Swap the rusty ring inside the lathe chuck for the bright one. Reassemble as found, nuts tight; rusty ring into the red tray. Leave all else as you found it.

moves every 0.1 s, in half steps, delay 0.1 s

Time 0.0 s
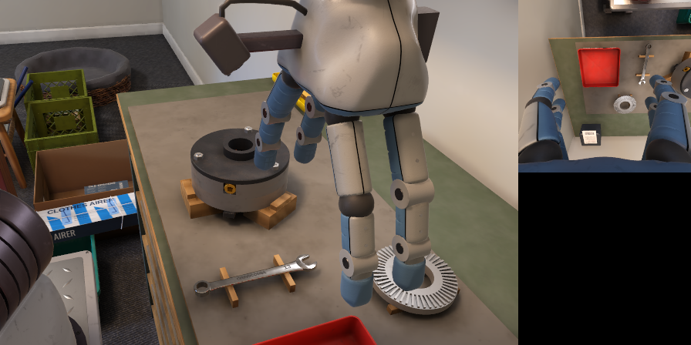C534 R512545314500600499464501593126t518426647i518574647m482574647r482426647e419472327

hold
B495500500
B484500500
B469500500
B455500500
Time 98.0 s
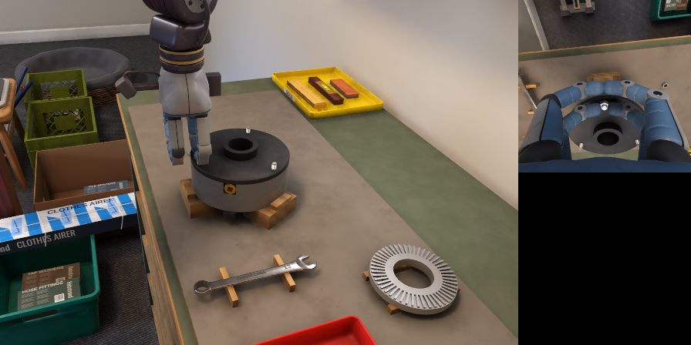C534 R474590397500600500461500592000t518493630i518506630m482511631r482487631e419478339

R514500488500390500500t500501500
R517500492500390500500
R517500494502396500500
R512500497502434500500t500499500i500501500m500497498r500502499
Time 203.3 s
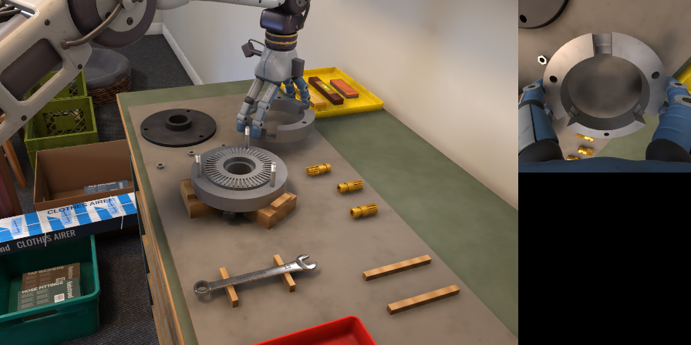C534 R510599457500600500562500579126t520418640i518585639m482586639r482416639e452525384

R486430458
R483448446
R480454435
R477460421t498524508i500464510
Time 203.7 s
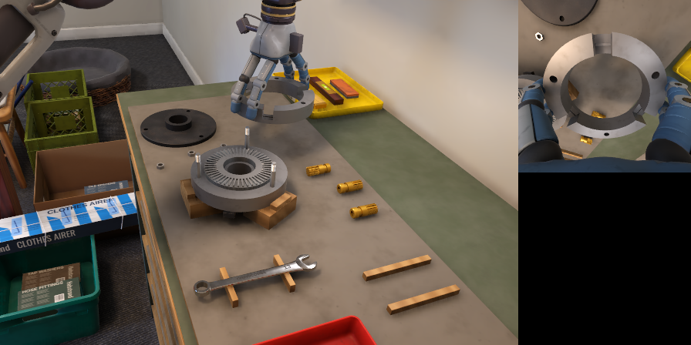C534 R507586448500600500562500579126t520418640i518585639m482585639r482416639e447512376

R472468408500502500500
R468472399
R467474395t500523508i500462511r500538511
R469474405
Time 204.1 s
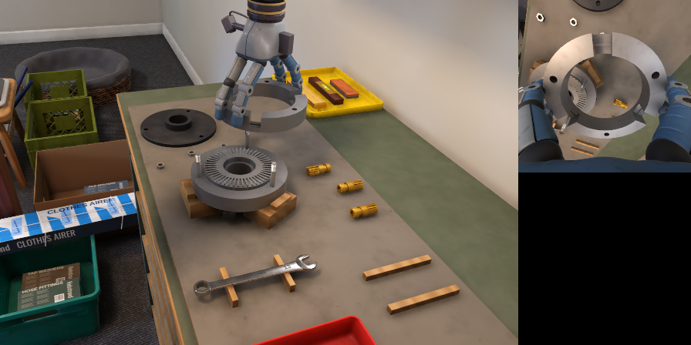C534 R501581428500600500562500578126t519417640i518585639m482585639r482416639e439495361

R474476418
R481484439
R485490456
R491502471
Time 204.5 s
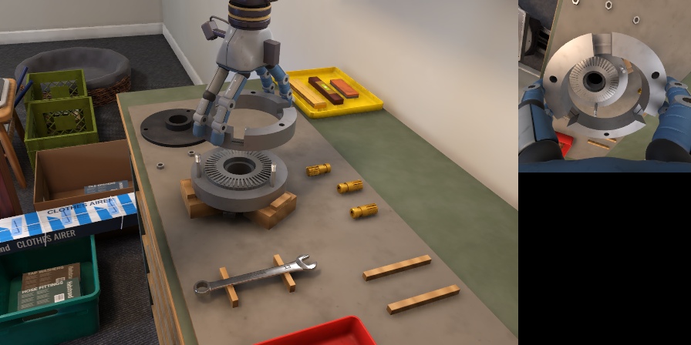C534 R495578410500600500562500578126t519417640i518585639m482585639r482416639e432485348

R493510479
R497514488
R497510497
R500502500
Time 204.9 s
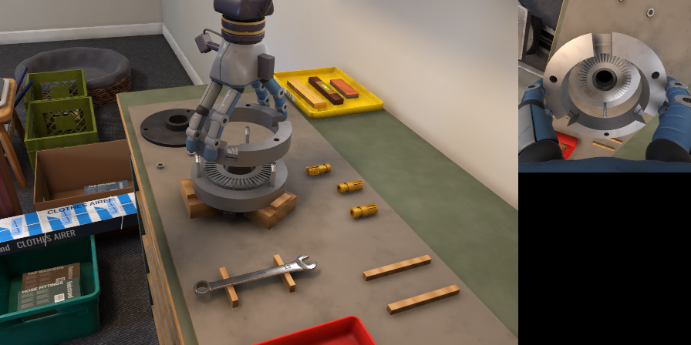C534 R494582405500600500562500578126t519417640i518585639m482585639r482416639e430483346

hold
hold
hold
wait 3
R498492499500502500500
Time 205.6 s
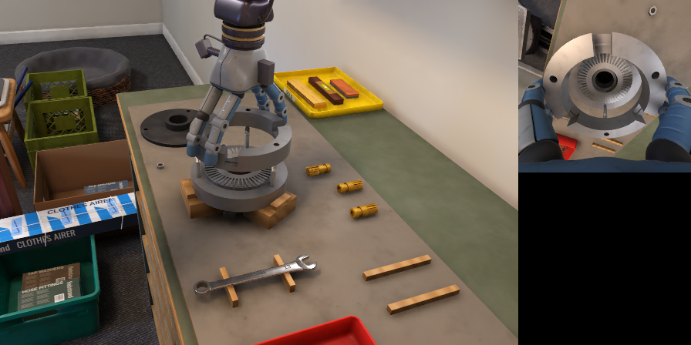C534 R494583405500600500562500578126t519417640i518585639m482585639r482416639e431484346

R498496499500504500500
R498500499
R500500498
R500500498
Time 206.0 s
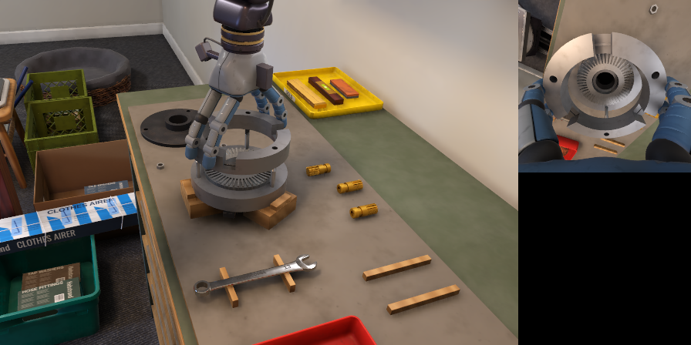C534 R493585405499600500564501577126t519417640i518585639m482585639r482416639e431484346

R500502500
R500502500
R500502500
R500500498
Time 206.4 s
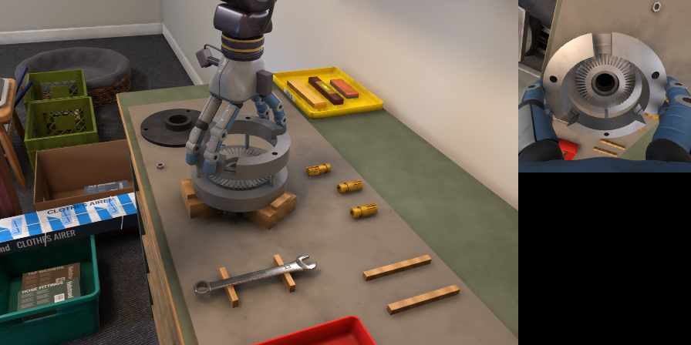C534 R494587405500600500564500577126t519417640i518585639m482585639r482416639e432484347

R500502498
R500500500
R498502500
R498502500
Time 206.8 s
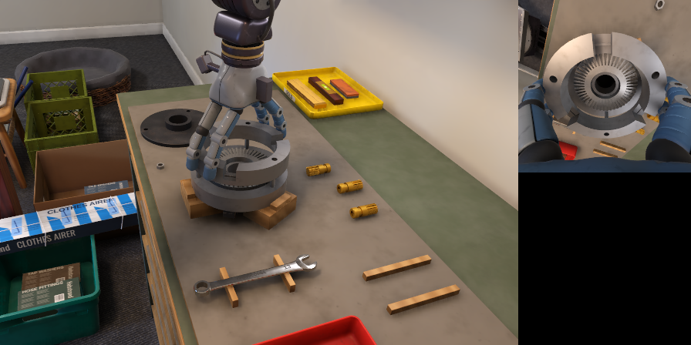C534 R494590405499600500563501577126t519417640i518585639m482585639r482416639e432485347

R500502500
R500500500
R500500500
R500500500
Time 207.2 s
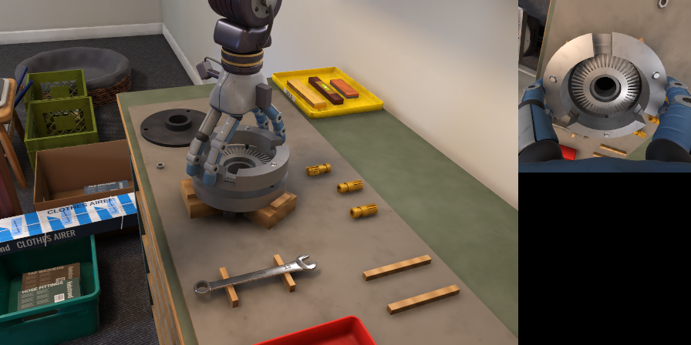C534 R494592405499600500564501577126t519417640i518585639m482585639r482416639e433486348

R500502498
R500500498
R500500500
R498502500
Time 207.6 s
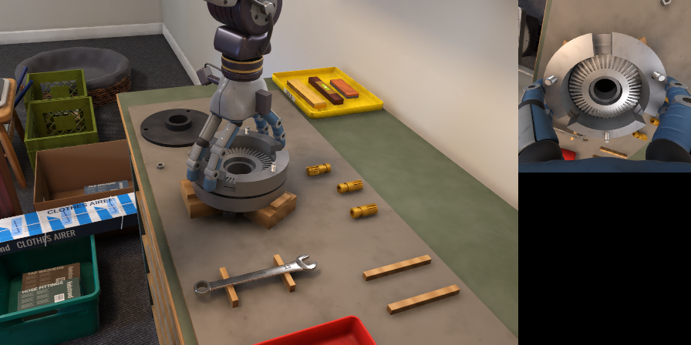C534 R494595405500600500564500577126t519417640i518585639m482585639r482416639e434486349

R498502500
hold
hold
R500490500500500500500
hold
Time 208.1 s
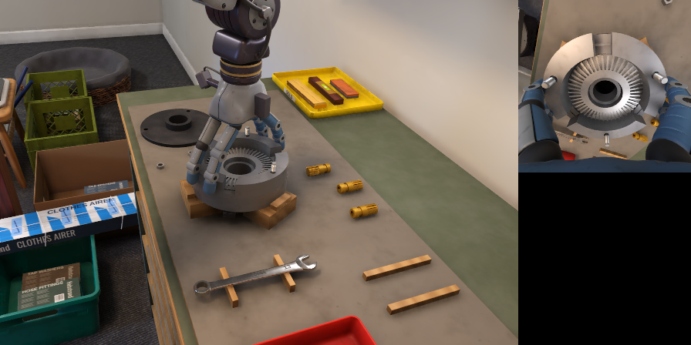C534 R493596405500600500564500577126t519417641i518585639m482585639r482416639e434486349

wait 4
R500500498t499514506i500477509m500477509r500522509
Rt500502501i500496502m500496502r500504502
R500500498499498502500t500499500i500501500m500501500r500499500
Rm500501500
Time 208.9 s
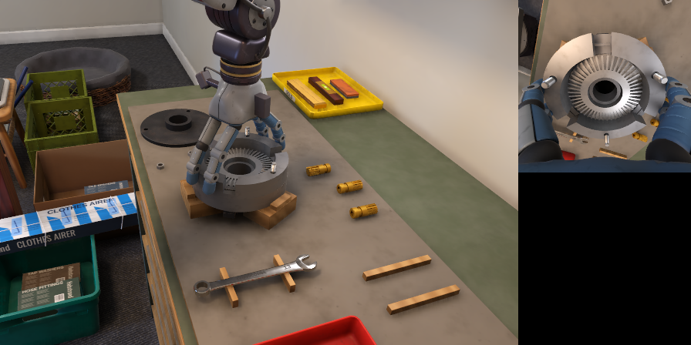C534 R494596405500600500563500577126t519416640i518586638m482587638r482414639e434486349

Rt500500499i500499500m500500499r500501500
R500500500t500500499i500499500r500501500
Rt500497497i500503498m500503498r500497498
Rt499490493i500509495m500509496r500491495
Ri500510493m500510494r500490493
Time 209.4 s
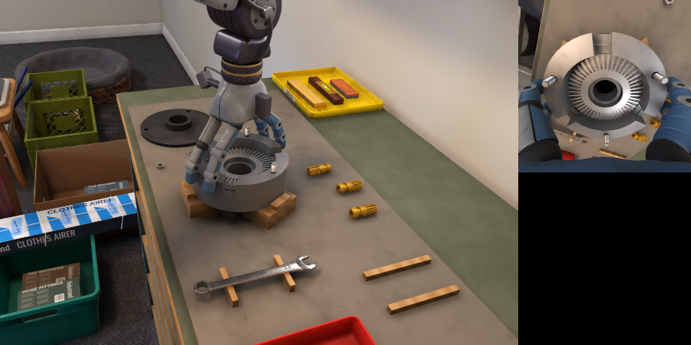C534 R494596405500600500563500578126t520413637i518589637m482590636r482411637e434486349

Rt499494496i500506496m500505497r500494496
R500498500i500500499m500500499r500499499
R500486500i500499500m500498501
R500468500t500502502i500498501r500502501
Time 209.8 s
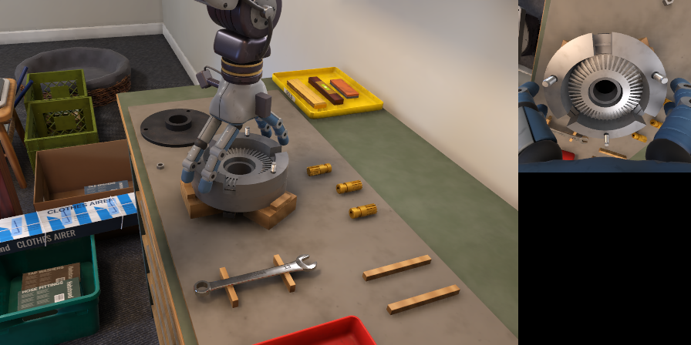C534 R494595405500600500563500578126t519405632i518594633m482596633r482405633e434486349

R502448501t500506505i500496503m500496503r500506504
R507434502500502500500t500509507i500493505m500493505r500509506
R518440506500506500500t500510507i500490507m500489507r500511507
R529456511500512500500t500511508i500489508m500490507r500511508
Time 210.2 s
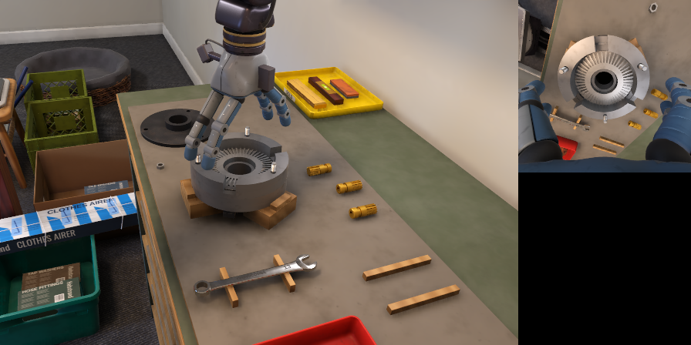C534 R495583405500600500564500577126t519412638i518589637m482591636r482411637e432484347

R545476518500518500500t500511507i500488508m500490507r500511508
R561490524500524500500t500510505i500488506m500490506r500511506
R582502534500532500500t500509503i500488504m500489505r500512504
R596508539500538500500t500507502i500488502m500488504r500512502
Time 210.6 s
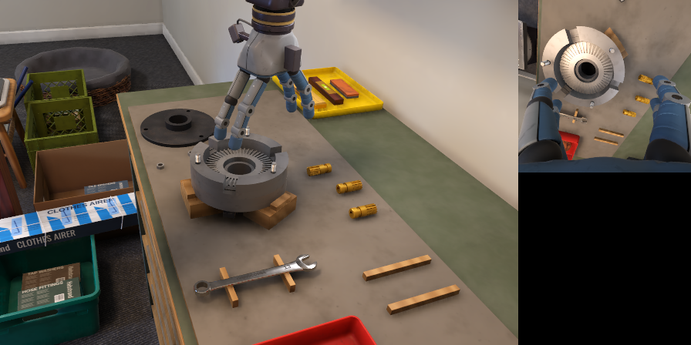C534 R506579410499600500575500566126t519425646i518575646m482579644r482424645e437488350

R593520537500536500500t500504501i500490501m500489502r500510501
R580530532500530498500t500503500i500490500m500490501r500510500
R563546524500524498500t500505500i500490500m500491500r500510500
R550558519500520498500t500507500i500489500m500491500r500511500
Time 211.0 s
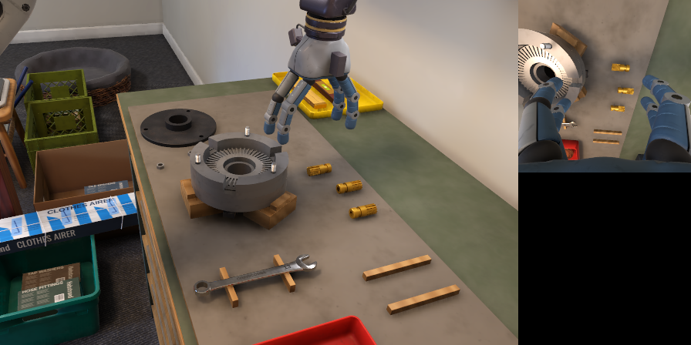C534 R525584418499600500589501545114t519432647i518562647m482565647r482438647e452502359

R536570514501514498500t500509500i500489500m500490500r500511500
R523578509502508500500t500509500i500489500m500489500r500511500
R511564504500504500500t500509500i500489500m500489500r500511500
R502542501t500508500i500489500m500489500r500511500
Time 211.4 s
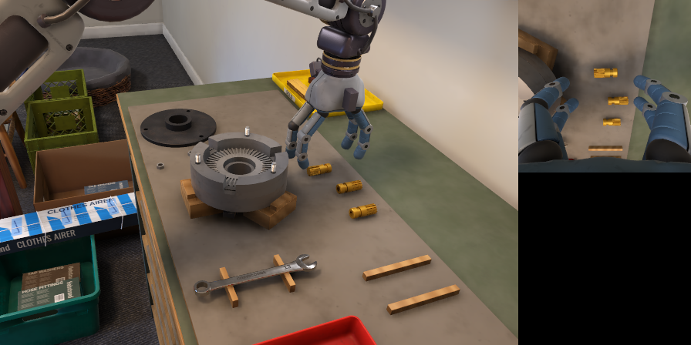C534 R532599420499600500593501536090t519442647i518549647m482553647r482451647e460513364

R500518500t500508500i500489500m500489500r500511500
R500506500t500509500i500495500m500488500r500505500
Rt500509500i500495500m500495500r500505500
Rt500509500m500495500r500504500
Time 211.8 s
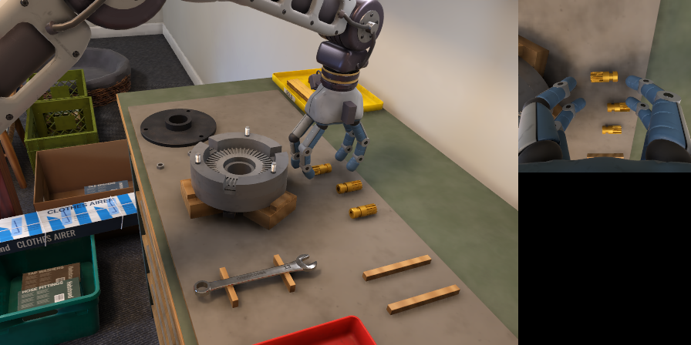C534 R532603420500600500593500536070t518453647i518539647m482540647r482461647e461515365

Rt500509500m500496500
Rt500501499i500495499m500494499r500505499
Rt500508498i500484497m500483497r500515497
Rt500502500i500500499m500499500r500499500
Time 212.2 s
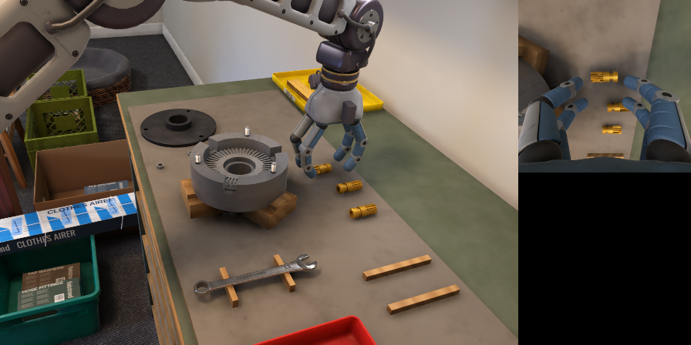C534 R532603420500600500593500536058t518461647i518534646m482535646r482466646e461514365

R500502500t500505500i500497500m500497500r500503500
R500512500t500500501i500508501m500508501r500492501
R500522500500498500500i500505501
R500526500t500499500
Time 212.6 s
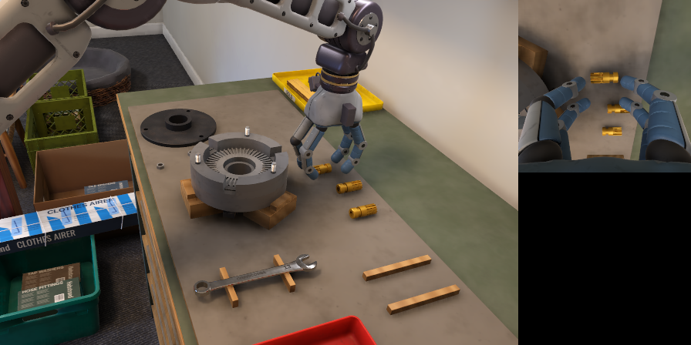C534 R532605420500600500593500536051t518465647i518532646m482532646r482468646e461515365

R500522500t500502499i500498500m500498500r500502500
R498514500t500506499i500495500m500494500r500506500
R498506500500502500500t500505500m500491500r500510500
Rt500504500i500495500m500495500r500505500
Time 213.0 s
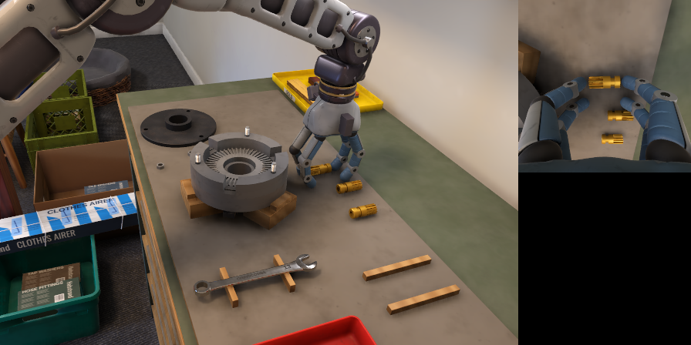C534 R532609420500600500593500537048t518468646i518532646m482531646r482468646e462516365

Rt500504500i500495500m500495500r500505500
Rt500505500i500495500
R500500500500498500500t500500501i500499500m500500501r500500501
Rt500502499i500494498m500496499r500504499
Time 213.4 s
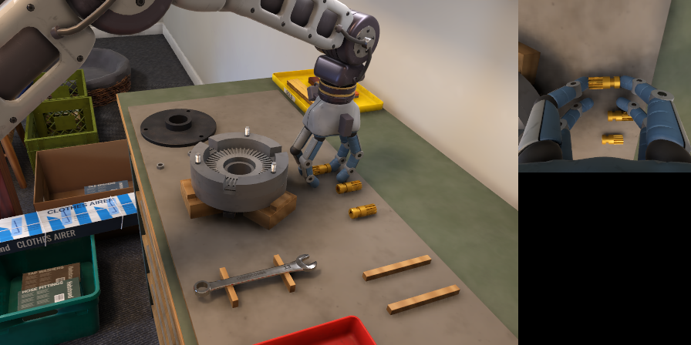C534 R532609420500600500593500536041t518472647i518529647m482526646r482474646e462516365

Ri500494499
Rt500505499i500493499m500494499r500506499
Ri500494499
R500498500m500498500
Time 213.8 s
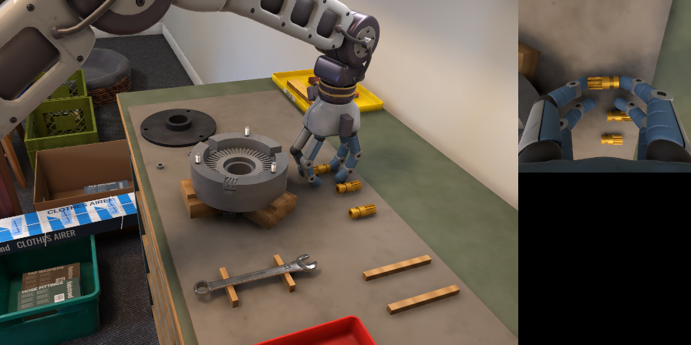C534 R532609420500600500593500537041t518471646i518528647m482522646r482478646e462516365

R500486500
R500470500
R498448499
R493430496
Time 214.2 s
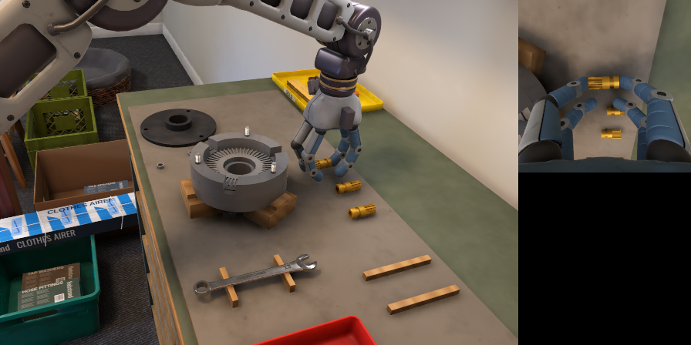C534 R532604420500600500593500537040t518471647i518528647m482521646r482480646e461515365

R483428490
R471440482
R457454473
R445464468
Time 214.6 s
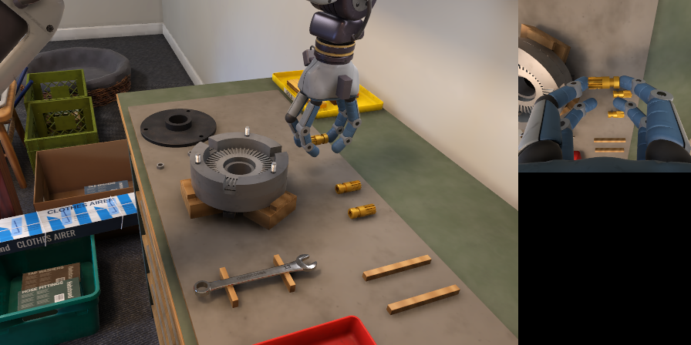C534 R527590417500600500593500537040t518471647i518528647m482521646r482480646e456507361

R433474461
R428482458
R442490464
R461498476
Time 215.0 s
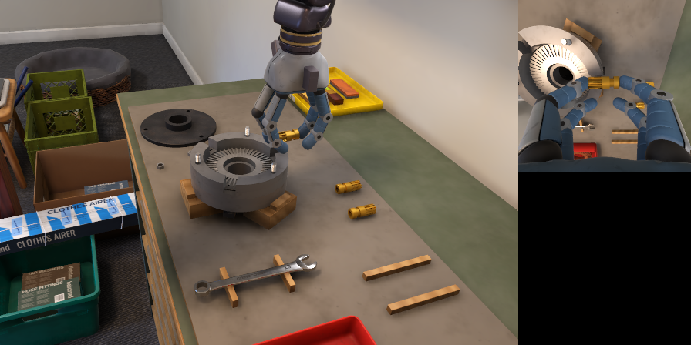C534 R513585409500600500593500537040t518471647i518528647m482521646r482480646e445494353

R478510487
R490514494
R498512499
hold
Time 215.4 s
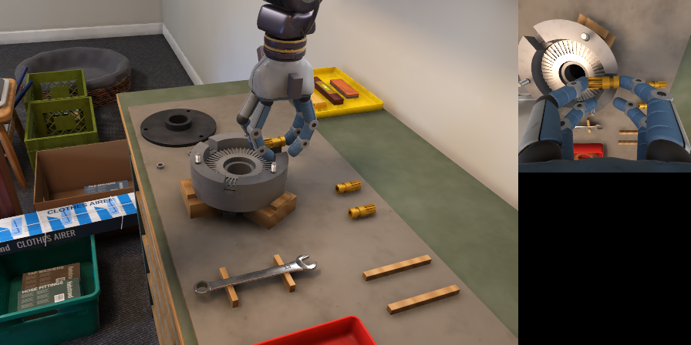C534 R509587406500600500593500537040t518471647i518528647m482521646r482480646e441490350

hold
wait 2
R500508500
R502518500
R502522500
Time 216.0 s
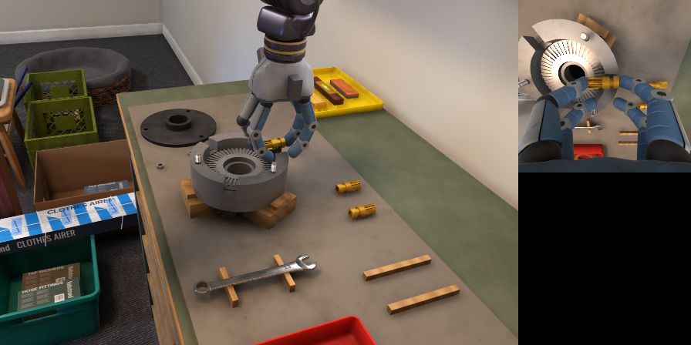C534 R509588406500600500593500537040t518471647i518528647m482521646r482480646e441491351

R500520500502500500500
R500518500
R500514500
hold
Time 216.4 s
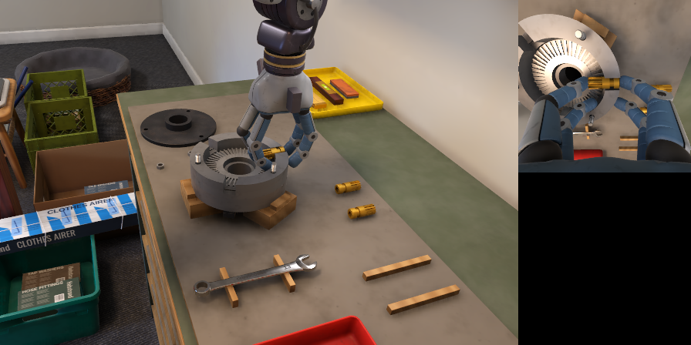C534 R509593406500600500593500537040t518471647i518528647m482522646r482480646e442492351

hold
Rt500503499i500496499
Rt500501500i500499500
R500500500500498500500t500499500i500501500m500501500
Rr500499500
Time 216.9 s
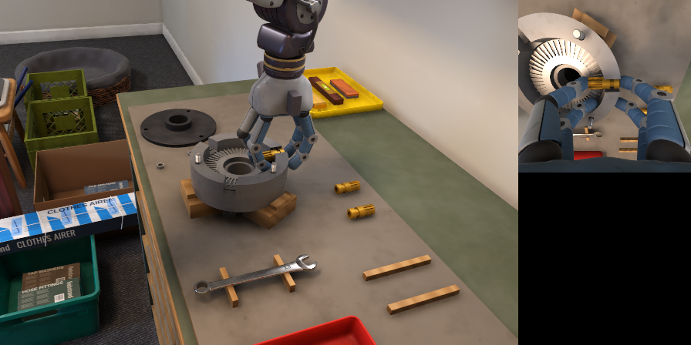C534 R509593406500600500593500537041t518471647i518528647m482522646r482480646e443492352

Rt500499500i500501500m500502500r500498500
Rt500499500i500501500
Rt500497500i500503500m500503500r500496500
Rt500494500i500506500m500509500r500491500
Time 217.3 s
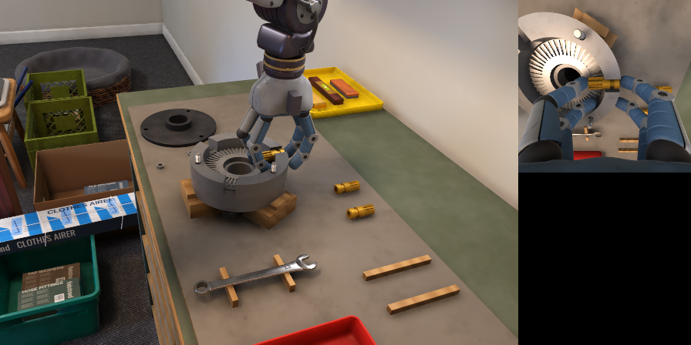C534 R509593406500600500593500538044t518470647i518530647m482524646r482478646e443492352

Rt500494500i500506500m500511501r500488501
R500498500t500497500i500504500r500489501
R500486500
R500468500
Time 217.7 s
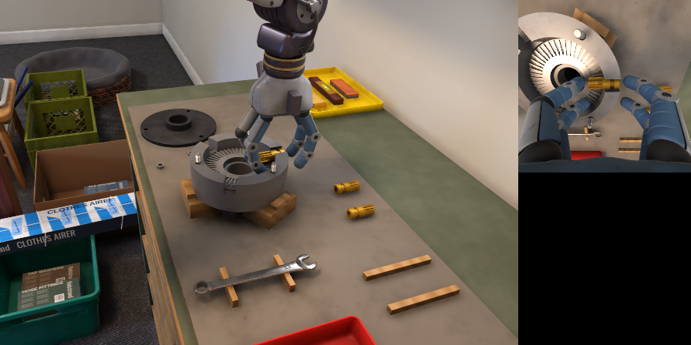C534 R509593406500600500593500538055t518464647i518535647m482534647r482467647e443492352

R504446501m500501500
R510434500m500501500
R520438499
R533452500
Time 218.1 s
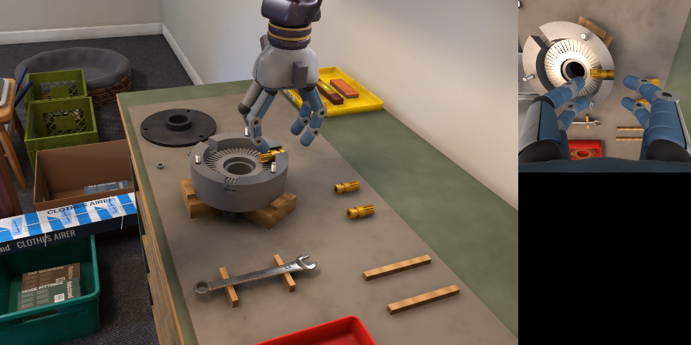C534 R510581406500600501593500538055t518464647i518535647m482535647r482465647e441490350

R546468501
R558484503
R575504503500502500500
R585522504
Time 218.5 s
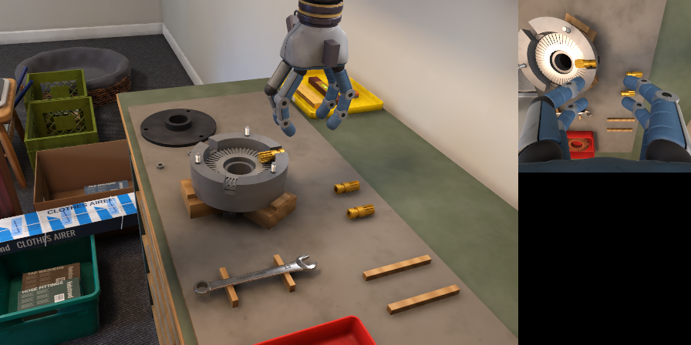C534 R522575407500600500593500537055t518464647i518535647m482535647r482465647e446493351

R583536503500502500500
R572548501500502498500
R556560503
R542568502
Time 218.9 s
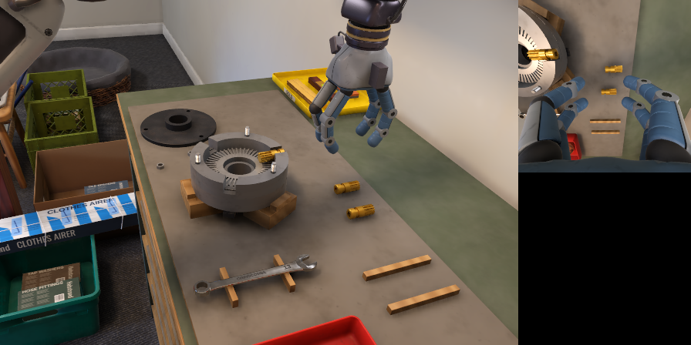C534 R539584407500600500593500536055t518464647i518535647m482535647r482465647e460506355

R527576502
R513578501
R504560499
R502536500
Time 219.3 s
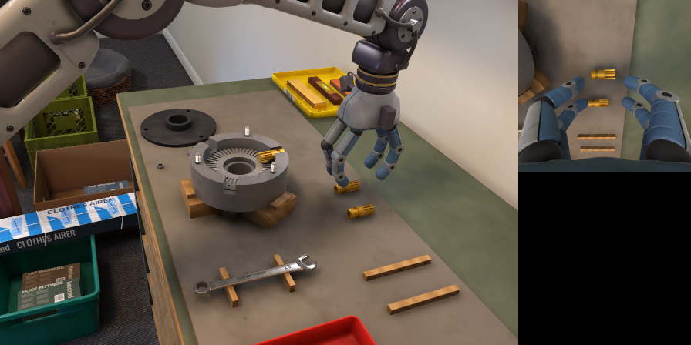C534 R543600407500600500593500536055t518464647i518535647m482535647r482465647e466515358

R500516500
hold
hold
hold
hold
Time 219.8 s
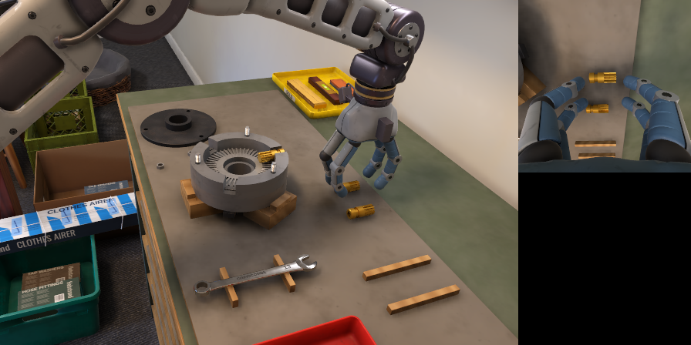C534 R544603407500600500593500536055t518464647i518535647m482535647r482465647e467516358

R498510499
R495520497
R495526497
R498524499t500502500i500498500m500498500r500502500
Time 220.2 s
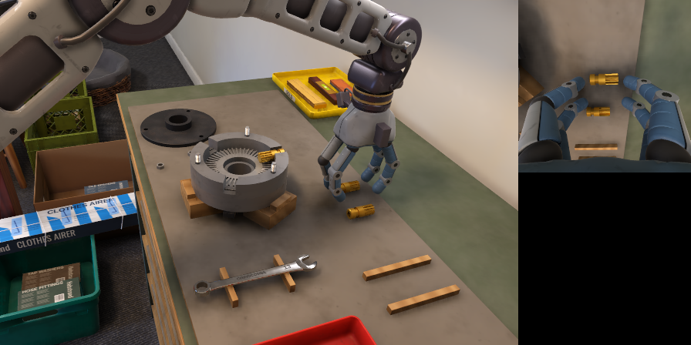C534 R543606407500600500593500536055t518464647i518535647m482535647r482465647e467516358

R500516500t500506500i500495500m500495500r500505500
Rt500509500i500491500
Rt500506500i500495500m500495500r500505500
Rt500506500i500495500m500494500r500505500
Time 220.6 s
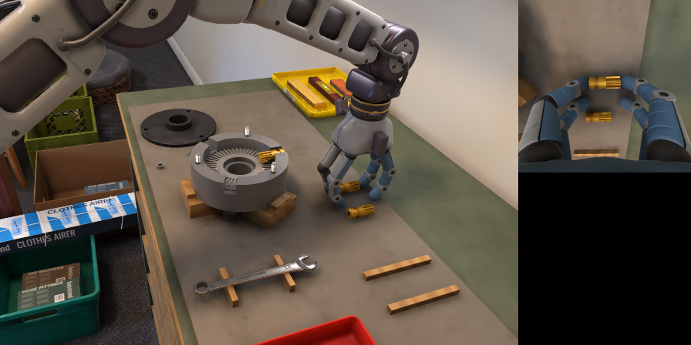C534 R543609407500600500593500536043t518471647i518530647m482531647r482469647e467517359

Rt500501500i500499500m500494500r500505500
Rt500503499i500495499m500497499r500503499
Rt500504499i500493499m500497499r500504499
Rt500506499i500492499m500496499r500504499
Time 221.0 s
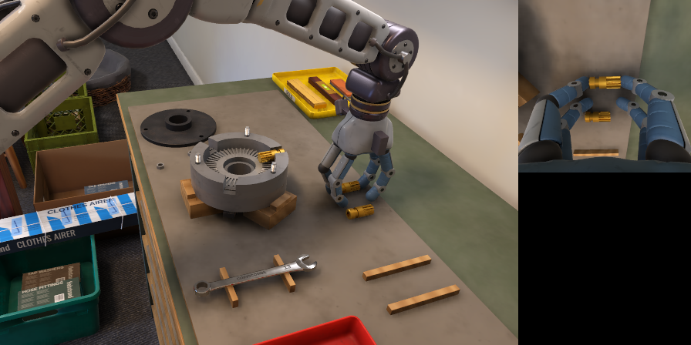C534 R543608407500600500593500536041t518472647i518529647m482526646r482474646e467517359

hold
hold
R500486500
R498470500
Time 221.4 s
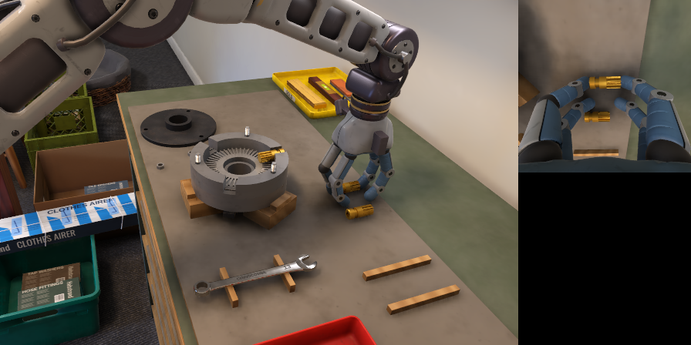C534 R543608407500600500593500536040t518473647i518529647m482523646r482477646e467517359

R492448502500502500500
R486434501500506500500
R476434502500512500500t500504499i500493498m500501500
R464446503500518502500
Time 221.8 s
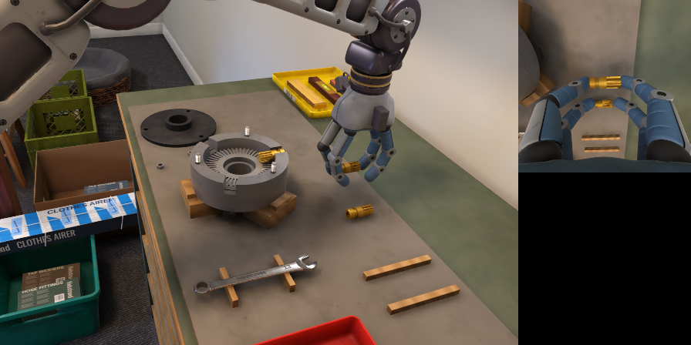C534 R541596407501600500594499533040t518473647i518529647m482522646r482477646e464512357

R450458504499524502500
R437468503498530500500
R419480505500538500500t500505499m500499500
R401486505500546500500
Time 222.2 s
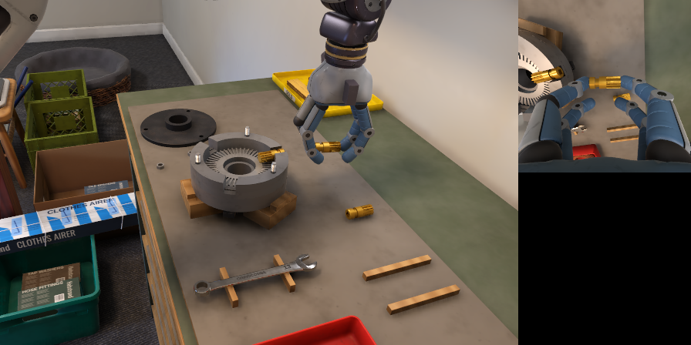C534 R528588408500600500599500513040t518473647i518529647m482523646r482477646e456503355

R390490506500552500500
R386490507500554500500
R384490507500556502500
R386490507499554502500
